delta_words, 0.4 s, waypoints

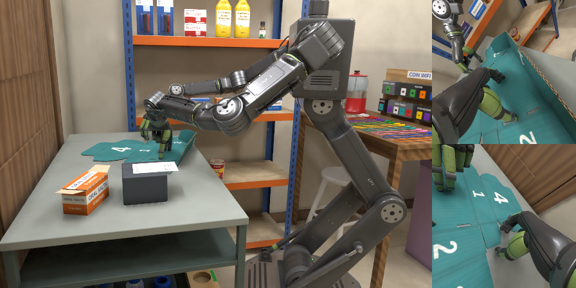R -264 353 1428, -10 99 -7, -77 -12 -63, 42, tips 14 17 125, 24 75 125, 7 75 125, -10 40 66, -22 39 60. L -184 357 1216, -9 100 2, -8 1 -100, 90, tips 15 7 124, 24 -100 125, 6 -96 124, -10 -41 64, -22 -40 58. Base. Camera 372, 0 26 97, 100 -2 0

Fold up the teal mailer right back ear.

R left 2 down 4 near 12 tipaway 0 close 3t503503500i500500500m500500500r500500500l500500499 L right 2 down 17 near 3 tipnear 1 close 3t500496501i500502500m500498500r500500500l500500500 B500500500
